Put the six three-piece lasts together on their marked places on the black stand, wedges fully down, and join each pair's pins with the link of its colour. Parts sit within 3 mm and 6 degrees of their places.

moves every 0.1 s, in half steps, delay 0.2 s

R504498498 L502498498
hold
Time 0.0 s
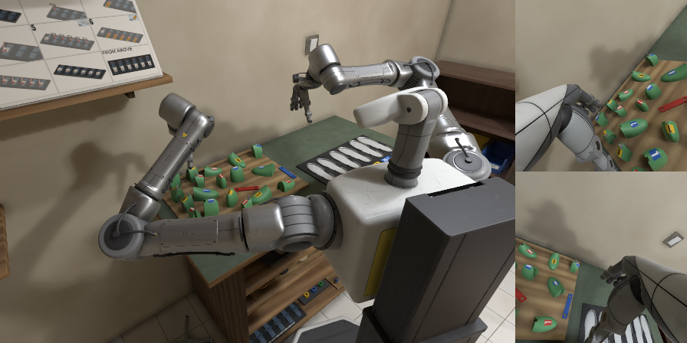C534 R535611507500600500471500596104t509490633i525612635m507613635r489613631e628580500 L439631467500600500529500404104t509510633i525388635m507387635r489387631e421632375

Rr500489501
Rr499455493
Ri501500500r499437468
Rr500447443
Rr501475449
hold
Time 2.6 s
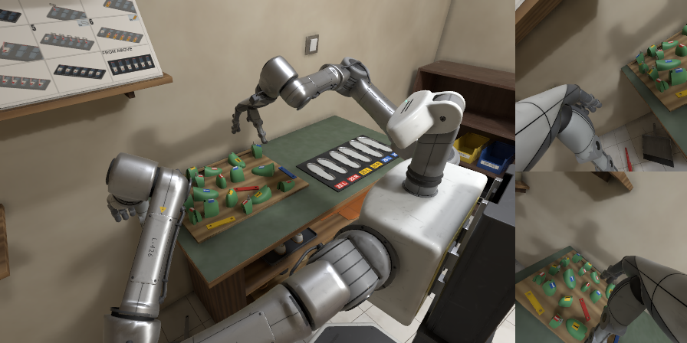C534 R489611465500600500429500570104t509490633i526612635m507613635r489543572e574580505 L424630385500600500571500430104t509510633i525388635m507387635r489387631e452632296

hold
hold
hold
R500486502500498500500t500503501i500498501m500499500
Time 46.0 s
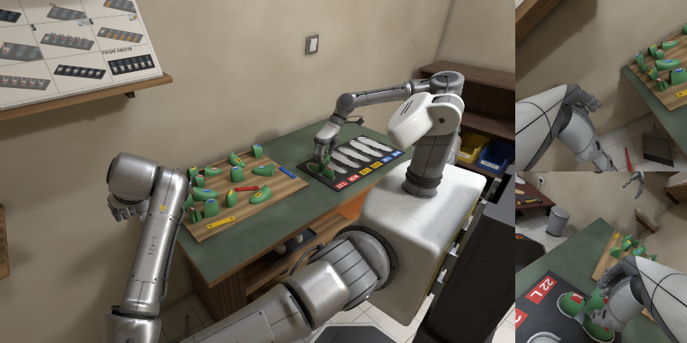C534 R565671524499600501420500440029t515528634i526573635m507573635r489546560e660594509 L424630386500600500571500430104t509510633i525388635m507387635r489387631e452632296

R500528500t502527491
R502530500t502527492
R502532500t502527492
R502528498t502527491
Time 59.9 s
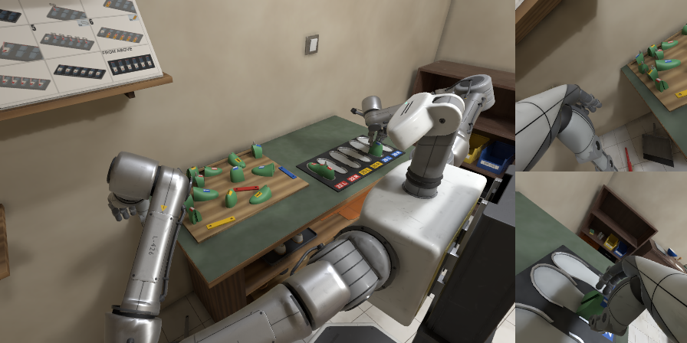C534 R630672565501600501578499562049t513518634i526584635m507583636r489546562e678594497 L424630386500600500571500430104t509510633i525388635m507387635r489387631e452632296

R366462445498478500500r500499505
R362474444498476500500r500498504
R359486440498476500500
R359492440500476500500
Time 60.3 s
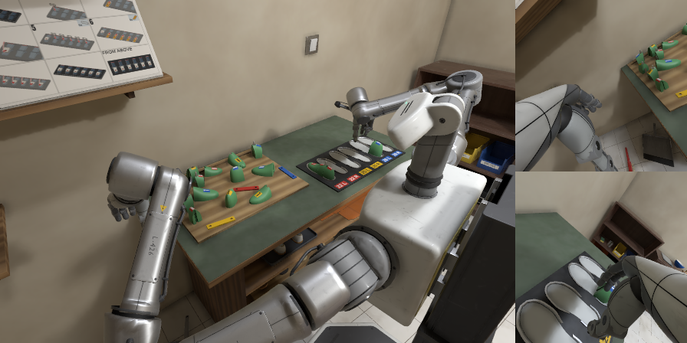C534 R605661555501600501569499573063t512511634i526591635m507591636r489545569e671592502 L424631386500600500571500430104t509510633i525388635m507387635r489387631e452632296

R359496440500476500500r500500501e389490548
R357498440498474500500
R359498440498474500500
R362498442498476502500
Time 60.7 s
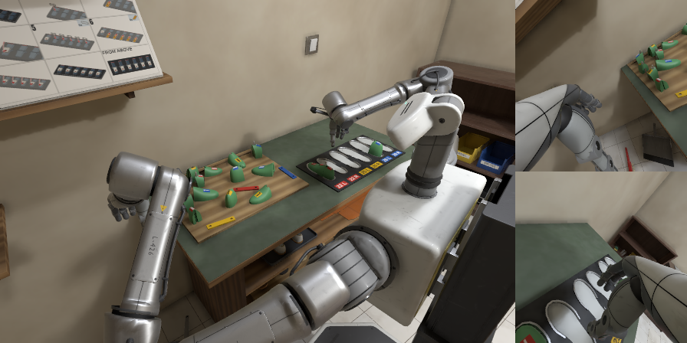C534 R576659543501600501555498584064t512511634i526591635m507591636r489543571e652590512 L424630386500600500571500430104t509510633i525388635m507387635r489387631e452632296

R362498442498476502500e371496519
R362498442500476502500e366496509
R362500442500476502500e368500501
R362500442498476502500e371506493
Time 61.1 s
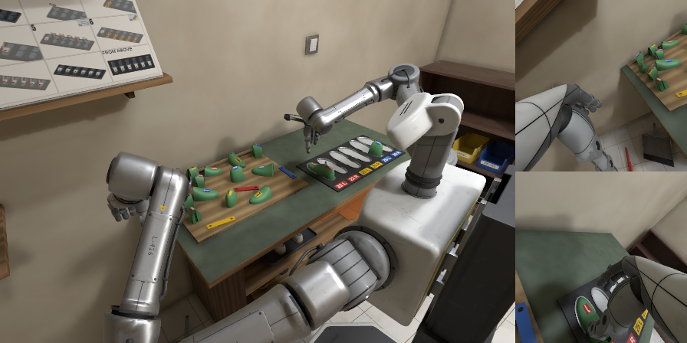C534 R546659531501600501539499592064t512511634i526591635m507591636r489544571e626589518 L424630386500600500571500430104t509510633i525388635m507387635r489387631e452632296

R364498441498474502500e375508485
R364498441500474502500e376510477
R364498443500476502500e377512469
R362498444500476504500e381514460
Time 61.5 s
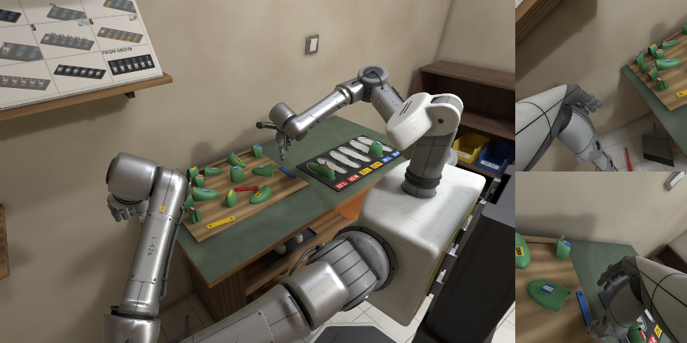C534 R517659519502600500523500597064t512511634i526591635m507591636r489544571e598589517 L424631386500600500571500430104t509510633i525388635m507387635r489387631e452632296

R362498444500476504500e384516452
R364498443500476504500e388518444
R364500443500474504500e391524437
R362502446500474504500e395528429
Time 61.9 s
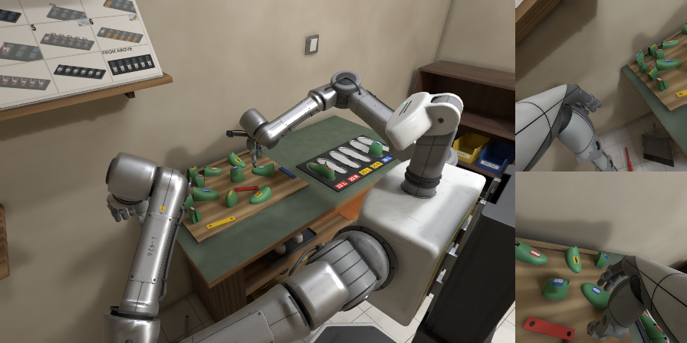C534 R488659507502600500506500600064t512511634i526591635m507591636r489544571e573592509 L424631385500600500571500430104t509510633i525388635m507387635r489387631e452632296

R362508446500476504500e396534419
R364512445500476504500e397540409
R372522449502476504500e403550403
R384532454502478504500e417556400
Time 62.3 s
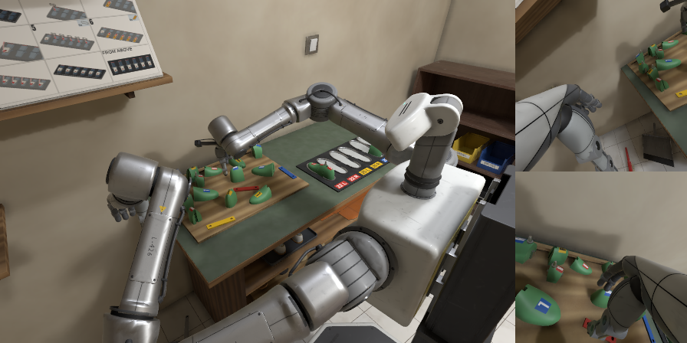C534 R458661495502600499488501599064t512511634i526591635m507591636r489544571e551596494 L424631385500600500571500430104t509510633i525388635m507387635r489387631e452632296

R422538469502486504500
R459534485502492506500
R488520499
R500508504
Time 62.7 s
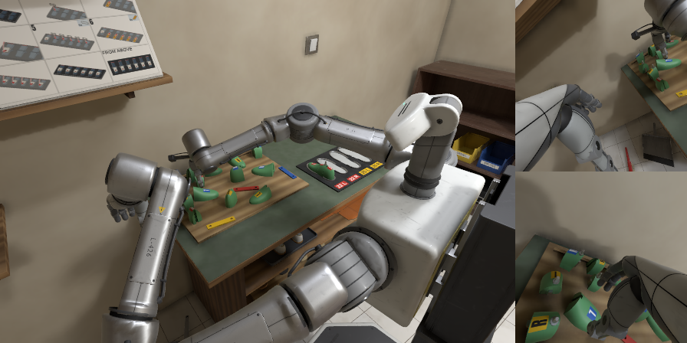C534 R438668486502600500476501597064t512511634i526591635m507591636r489544571e534606474 L424631385500600500571500430104t509510633i525388635m507387635r489387631e452632296

R504500506500500502500
hold
hold
hold
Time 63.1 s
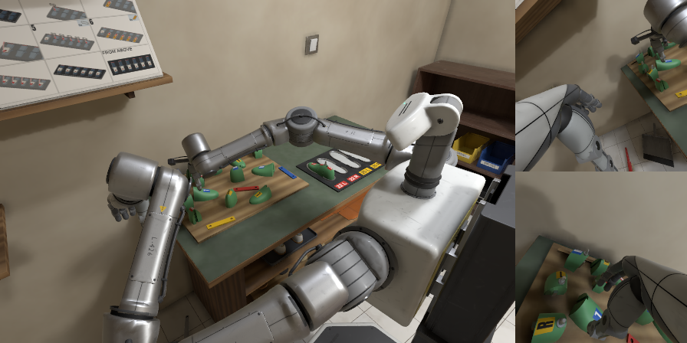C534 R436670486500600500475500597064t512511634i526591635m507591636r489544571e533609473 L424631386500600500571500430104t509510633i525388635m507387635r489387631e452632296

hold
hold
R506496502
hold
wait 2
